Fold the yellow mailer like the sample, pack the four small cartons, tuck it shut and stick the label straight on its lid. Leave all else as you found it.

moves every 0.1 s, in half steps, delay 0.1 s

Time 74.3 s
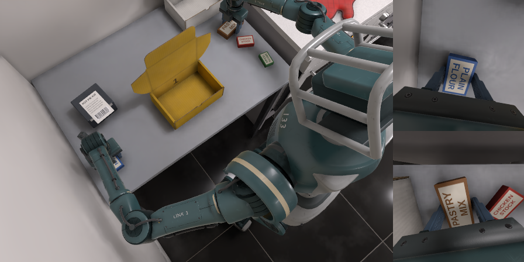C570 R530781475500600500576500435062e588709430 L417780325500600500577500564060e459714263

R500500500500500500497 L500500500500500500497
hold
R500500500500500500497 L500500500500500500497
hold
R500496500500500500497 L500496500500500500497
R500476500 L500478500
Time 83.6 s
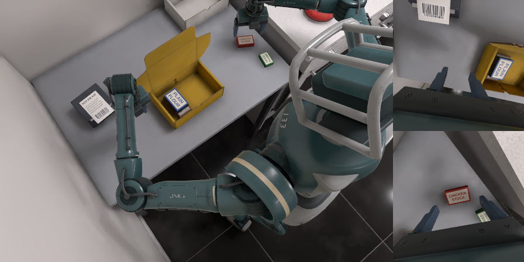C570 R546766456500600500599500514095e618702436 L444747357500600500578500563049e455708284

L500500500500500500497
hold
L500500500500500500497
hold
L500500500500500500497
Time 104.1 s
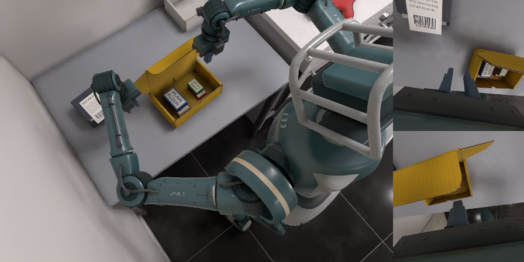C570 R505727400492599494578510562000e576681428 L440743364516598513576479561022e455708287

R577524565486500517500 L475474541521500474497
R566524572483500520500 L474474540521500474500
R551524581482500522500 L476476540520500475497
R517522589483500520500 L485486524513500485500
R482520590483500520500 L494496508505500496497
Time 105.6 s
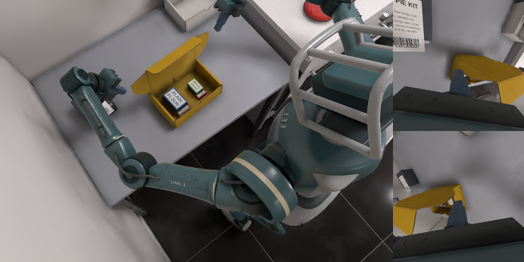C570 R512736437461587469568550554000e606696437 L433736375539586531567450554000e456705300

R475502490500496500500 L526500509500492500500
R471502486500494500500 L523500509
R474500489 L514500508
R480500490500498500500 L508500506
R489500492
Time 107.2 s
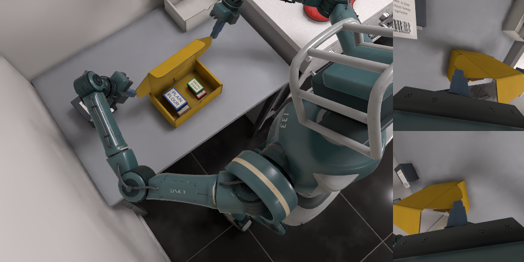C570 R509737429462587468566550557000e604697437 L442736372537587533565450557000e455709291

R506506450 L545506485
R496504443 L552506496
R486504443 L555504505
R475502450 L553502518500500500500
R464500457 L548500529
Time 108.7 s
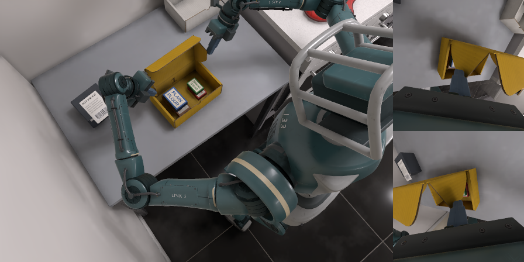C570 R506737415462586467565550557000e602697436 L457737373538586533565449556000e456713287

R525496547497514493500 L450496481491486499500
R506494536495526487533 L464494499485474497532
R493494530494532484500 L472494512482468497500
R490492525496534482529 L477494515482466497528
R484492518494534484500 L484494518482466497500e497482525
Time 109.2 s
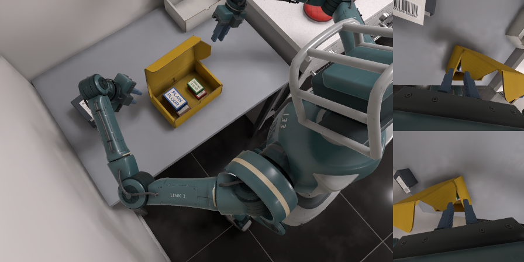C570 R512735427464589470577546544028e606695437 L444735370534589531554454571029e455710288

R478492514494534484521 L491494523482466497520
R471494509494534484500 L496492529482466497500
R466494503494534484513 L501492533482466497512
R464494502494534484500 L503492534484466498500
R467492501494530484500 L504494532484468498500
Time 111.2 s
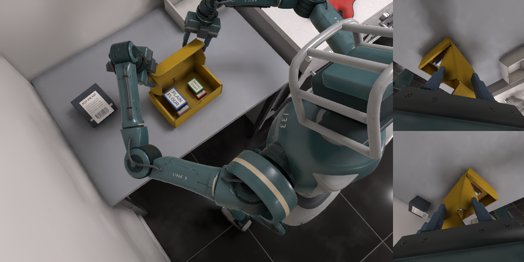C570 R492734414472594481596529499060e582690431 L459734388524594524514472595062e458708305

R528534464510500507500 L530534465511500508497
R526540467511500508500 L528536468511500508500
R524544470511500508500e529512508 L523540472510500510500
R522548476510500507500e521512505 L520546475509500509500
R518552478510500507500 L518552478510500507500
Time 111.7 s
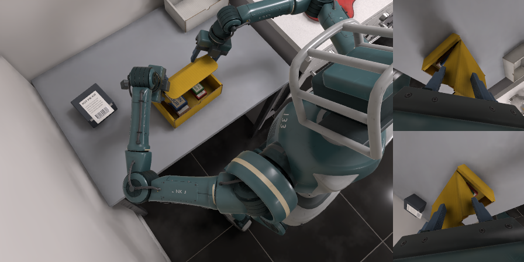C570 R499743405463592490593537502060e591693434 L467743379515593534517463592059e457715289

R516548484508500506497 L514550483510500507513
R520510502505500503500 L508532489
R529466518502498501497 L503514495499500502522
R527424517502496501500 L499504494
R520406502502492501492 L499504492500500500514
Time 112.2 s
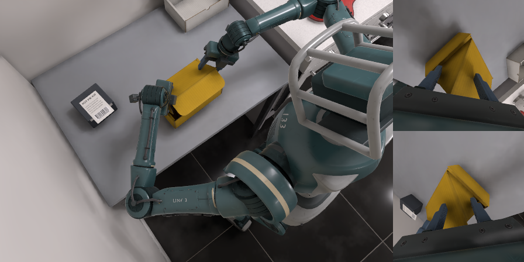C570 R505747404458591495591542505055e597695436 L470752375511591540518458589080e459719280

R509406487503488502500 L497504488
R499418467505484503487 L498504489
R483452438508476506500 L497504490
R467486415509470509483 L495504489
R461506403509468509500 L494504491
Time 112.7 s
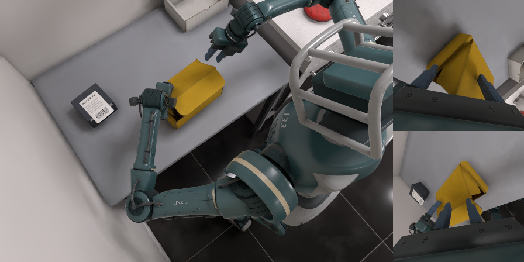C570 R507726398456590494588544519034e597685436 L470753373511591541518458589094e459719278

R463514404510468510485e436496479 L497504493
R470528415510468510500e444506479 Le498498499
R479544426510470507487 L500502497
R483554431507474507500
R485554438507476507500
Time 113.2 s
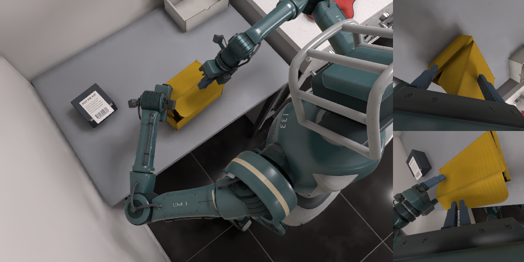C570 R498732374452587488574548547001e581687431 L469753372511591541518458589094e459719276

R491532464504484505500
R497510488
R500500500500500500500
hold
R500502500
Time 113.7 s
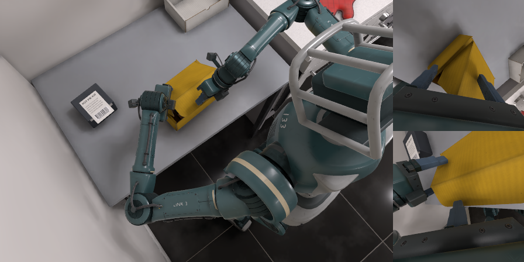C570 R496739365450585485566549557000e576691428 L469753372511591541518458589094e459719276

R501518498500496500500 L502502494
R503534495500494500500 L505502489497498500500
R500540500500496500500 L508502486497496500500
R494540508 L507502487500496500500
R487538518 L505500494
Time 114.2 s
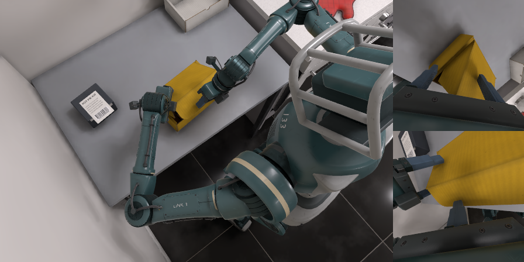C570 R497745365451586483565549559000e576694428 L470753370510591540517459590094e459719274

R481532523 L502500497
R476526530
R476518530
R483510520
hold
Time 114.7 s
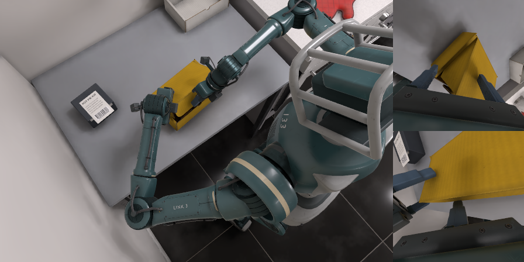C570 R492753370451586483565549559000e576698427 L471753369510591541516458589094e459719273

hold
hold
R499506502502498501500 L501508498498498499500
R500514500 L503516495
R500518500500496500500 L502520494499498502500
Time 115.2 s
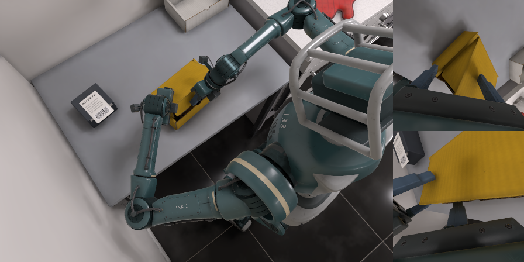C570 R491754371451586483564548560000e576699427 L471754369510591541515458590094e459719273

R499518502 L502520494499496502500
R499510502 L503520495
L505520494
L506520495
R500498500 L506520495
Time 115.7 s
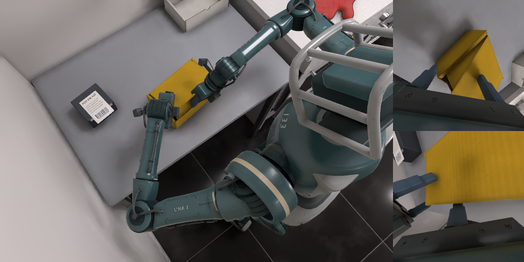C570 R492757371452586482563548561000e577701427 L472759367508591541513458590094e460720271

R516494499 L504514498
R532492496
R540490492
R537490492
R523494495
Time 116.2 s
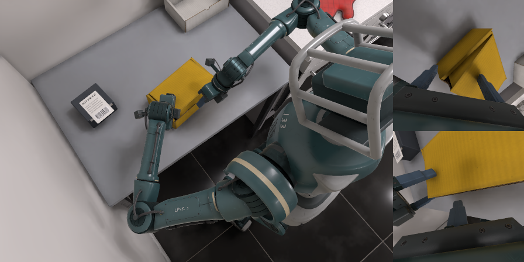C570 R498756370451586482563549561000e580700429 L472761367508591541513458590094e460721270

R508498499
hold
hold
R492466529505498489510 L499512502500498500500
R481436560509496477516 L495522504500496500500
R472438581510496473500 L495526504
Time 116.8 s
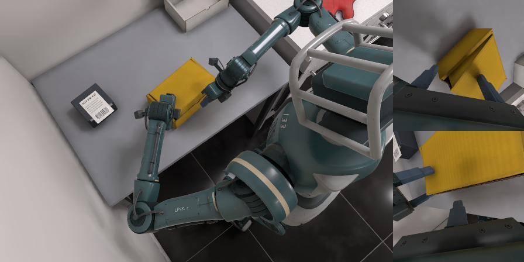C570 R500753372454587483564546562000e581697430 L472761367508591541512458590094e461721270

R470460589511496471516 L496522502
R469486598511496471500 L497520500
R467506602510496473508 L497518500
R467522602511496474500 L499512502
R467528602511496474507
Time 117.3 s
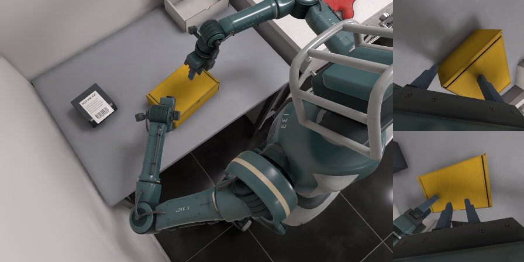C570 R491744396479597491570522568032e574687427 L472767367508591541512458590094e462723270

R470530594512496477500
R471528588511496478500
R479522564509498484500
R491512530
hold
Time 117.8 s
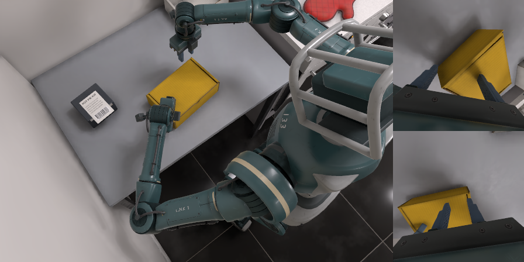C570 R483751419500600499570501571039e558689415 L472767367508591542511458590094e462723270

hold
hold
L486478500502494501497
R499500502 L468454497509484504486
L431458493523468509500
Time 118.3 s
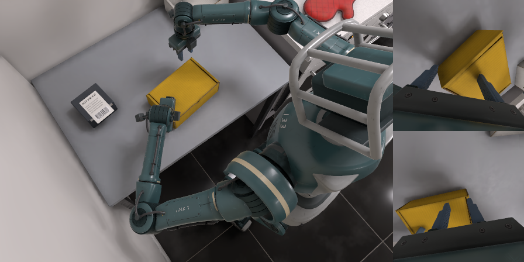C570 R483751420500600500570500571039e558689414 L471766367507590542510457590091e462723269

L398478484537454514486
L382486479543446516500
L380486478544444517486
L380484478543444519500
L381484476542446518487
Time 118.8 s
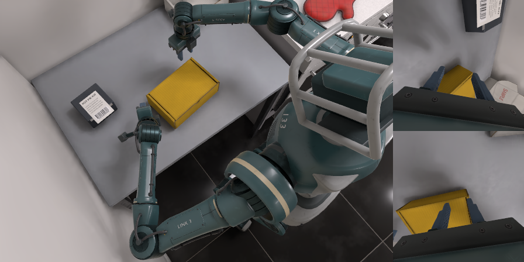C570 R483751420500600500570500571039e558689414 L445758363474572565482431570059e465718253

L381484474543446516500
L389486472541448515500e538558498
L431492480526466511500e526544504
L476498493
hold
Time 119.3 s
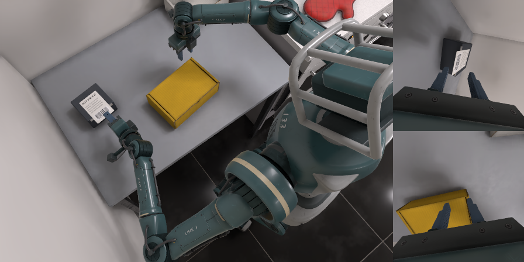C570 R483751420500600500570500571039e558689414 L417755357438543565470410531046e472727249

hold
L487508515500498500500
L473516527500496500500
L471518531
L476516527
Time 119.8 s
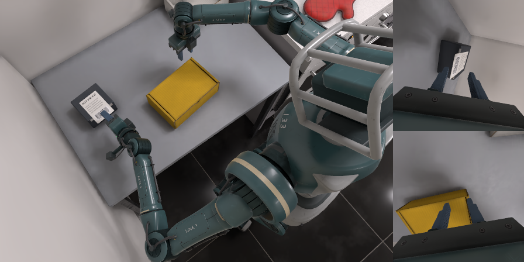C570 R483751420500600500570500571039e558689414 L414756360436542564470409530046e472731253

L480514520
L486510517
L491504509
hold
hold
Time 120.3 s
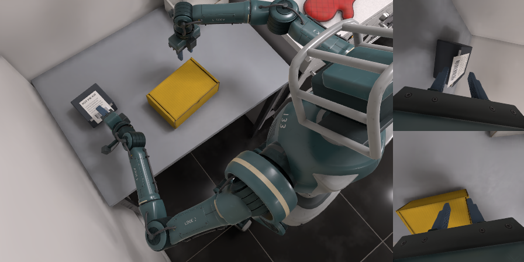C570 R483751420500600500570500571039e558689414 L409759365435542564470409530046e472734260

L500502500500500500460
L500502500500500500460
L500500500500500500460
hold
hold
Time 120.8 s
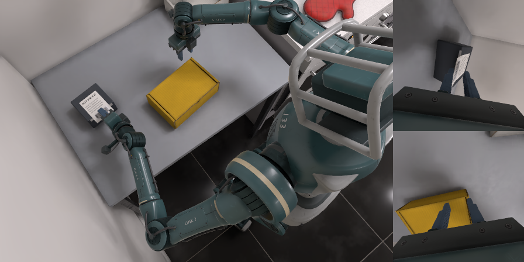C570 R483751420500600500570500571039e558689414 L409759365435542564470409530019e472734260

hold
hold
hold
L500498500
L501488498
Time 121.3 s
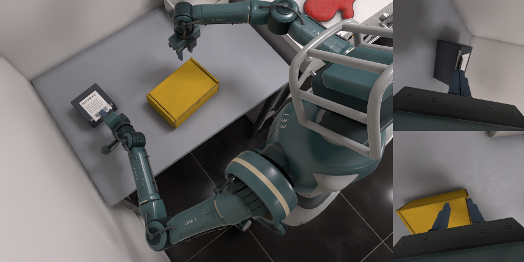C570 R483751420500600500570500571039e558689414 L409759365435542564470409530000e472734260

L503474495
L506458492e488474486
L507444493e484468484
L507434493e483466486
L507434493e485468487
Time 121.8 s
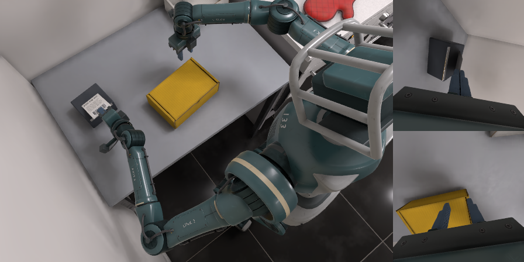C570 R483751420500600500570500571039e558689414 L410749364435542564470409530000e469729257

L503456495
L501484498
hold
hold
hold
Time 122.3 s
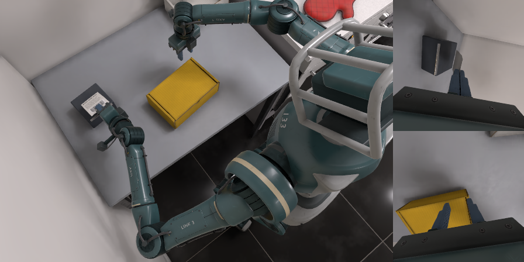C570 R483751420500600500570500571039e558689414 L411741363435542564470409530000e467725256

hold
L540494516496500495500
L578488532493500493500
L594484540491500491500e497520542
L594484540490500490500e495520551
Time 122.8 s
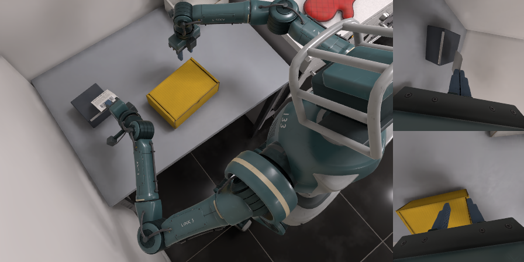C570 R483751420500600500570500571039e558689414 L422740367437546562467411533000e467727258

L592486539490500490500e497524559
L595488539490500490500e501526567
L595492539490500490500e506526573
L592496539491500491500e510524579
L594500538493500490500e514524579
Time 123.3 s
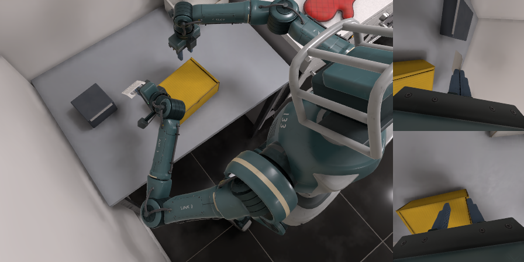C570 R483751420500600500570500571039e558689414 L447736377442557557460418541000e467733275

L595504539491500489500e520522586
L595506539490500490500e526518587
L595508539490500490500e531514587
L595510539490500490500e535512584
L588508536491500491500e538510577
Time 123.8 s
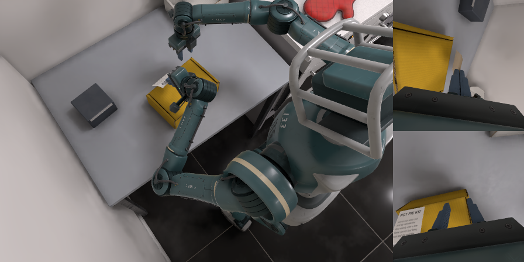C570 R483751420500600500570500571039e558689414 L473738388447567552452426547000e473738298

L554506521e525506547
L519502508e508502516
hold
L498500499
L500502497498500499500
